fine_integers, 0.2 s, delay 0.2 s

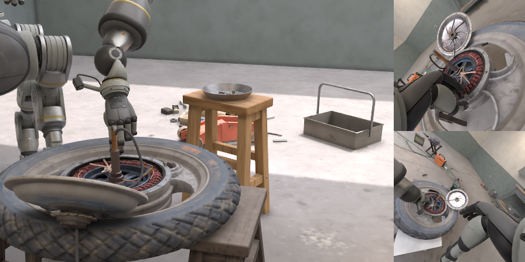R 427 64 646, 0 0 -100, 100 0 0, 81, tips 13 -10 103, 18 89 104, 3 90 105, -11 90 102, -24 88 86. L 595 213 333, 0 0 -100, -98 20 0, 13, tips 13 -27 105, 20 -52 105, 5 -52 105, -8 -34 56, -18 -33 50. Camera 1586 -136 713, -83 46 -31, 49 87 0
42689,6386,64613,-22215,-22202,22,8060,1252,-1035,10329,1775,8899,10427,330,8962,10528,-1055,8990,10218,-2367,8784,8576,59507,21331,33312,-19847,24346,-1,1300,1293,-2675,10473,2001,-5243,10542,536,-5227,10545,-835,-3370,5553,-1803,-3282,5009

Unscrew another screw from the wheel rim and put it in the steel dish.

42692,6380,64612,-22215,-22203,24,8060,1252,-1034,10330,1776,8898,10428,330,8961,10529,-1056,8989,10218,-2366,8783,8577,59301,20317,33088,-10547,29611,-24,1289,1332,-2697,10475,1996,-5225,10537,534,-5167,10540,-916,-3376,5568,-1787,-3288,5010
